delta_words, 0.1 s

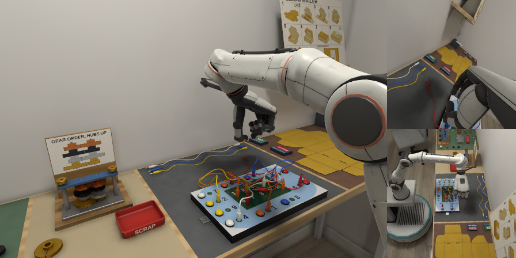R 187 296 752, 3 100 2, 84 -3 54, 8, tips 24 45 154, 25 87 157, 9 62 105, -14 57 94, -31 55 85. Base. Camera 419, -1 31 95, 100 3 0

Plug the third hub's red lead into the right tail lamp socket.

R right 2 down 12 away 21 tipaway 6 cw 6 tipleft 3t500500501i500500500m500500499r500500499l500500500 B500500500
